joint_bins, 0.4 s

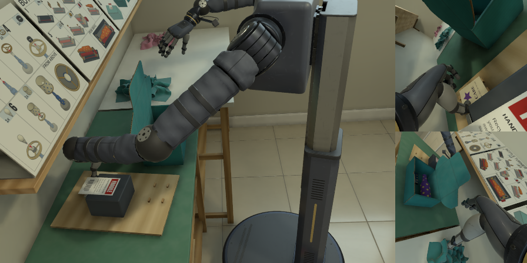R joints 38 73 -47 108 -69 40 116, 516 -265 254, 36 18 -91, 29 91 29, 96, tips 15 -12 123, 21 106 124, 4 106 125, -13 107 122, -28 104 102. L joints 48 39 -59 54 106 -58 -95, 603 268 48, 19 -5 -98, -11 99 -7, 41, tips 16 -7 120, 15 -83 116, 6 -43 75, -10 -40 66, -21 -39 59. Torso joints 824. Base. Camera -121 1063 881, 32 -75 -58, -94 -33 -9

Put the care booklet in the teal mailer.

128 128 128 128 128 128 128 255 128 128 128 128 128 128 128 128 128 128 128 128 128 128 128 141 114 121 93 122 106 126 100 128 127 126 128 128 127 128 127 128 128 127 128 128 128 128 128 128 128 128
